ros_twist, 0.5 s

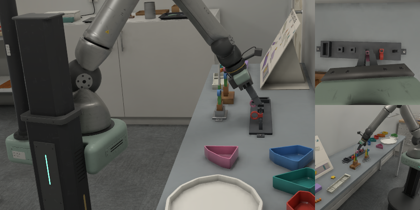R 372 -457 71, 16 -46 -87, -95 -33 -1, 10. Base. Camera -1138 -810 582, 86 41 -31, 41 -91 -7

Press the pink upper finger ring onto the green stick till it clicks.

twist: {linear: {x: -0.052, y: 0.050, z: 0.019}, angular: {x: -0.14, y: -0.08, z: 0.69}}
gripper: {position: 0.000}
cmd_vel: {linear: {x: 0.000, y: 0.000}, angular: {z: 0.000}}
